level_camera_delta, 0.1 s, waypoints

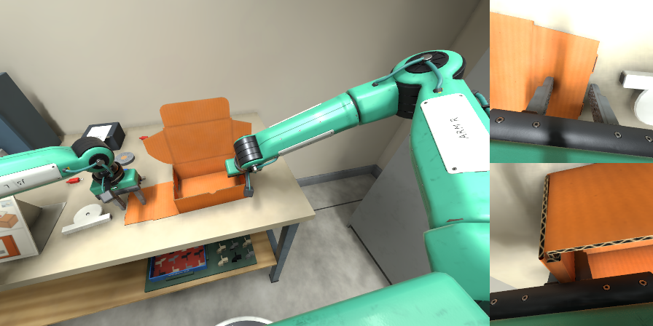R -16 505 482, -14 87 47, -96 1 -29, 9. L -353 517 362, 6 100 2, -96 7 -29, 51. Base. Camera 531, 0 69 73, 100 0 0

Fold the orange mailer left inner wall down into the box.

R499506500501500501495 L508500502501500498499 B500500499
